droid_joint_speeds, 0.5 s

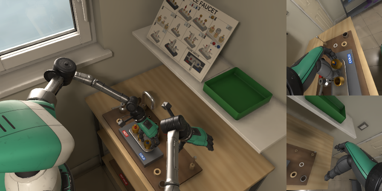R joints 101 17 -87 84 -117 82 -112, 570 27 327, 0 0 -100, 100 0 0, 96, tips 15 -12 123, 21 106 124, 4 106 125, -13 107 122, -28 104 102. L joints 88 68 -110 101 105 -33 -35, 471 243 89, -1 0 -100, -58 81 1, 43, tips 16 -18 125, 24 -76 126, 6 -75 125, -10 -40 63, -22 -39 57. Torso joints 303. Base. Camera 195 -479 1237, 22 65 -73, 95 -31 2

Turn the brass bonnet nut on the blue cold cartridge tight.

[0.00, 0.00, 0.00, 0.00, 0.00, 0.00, 0.00, 0.00, 0.000, 0.000, 0.000, 0.000, 0.000, 0.000, 0.000, 0.000, 0.000, 0.000, 0.000, 0.000, 0.000, 0.000, 0.000, 0.09, 0.05, -0.15, 0.40, -1.80, -0.12, 2.60, 0.56, 0.000, 0.000, 0.000, 0.000, 0.000, 0.000, 0.000, 0.000, 0.000, 0.000, 0.000, 0.004, 0.001, -0.001, 0.006, 0.000, 0.000, 0.000, 0.000]
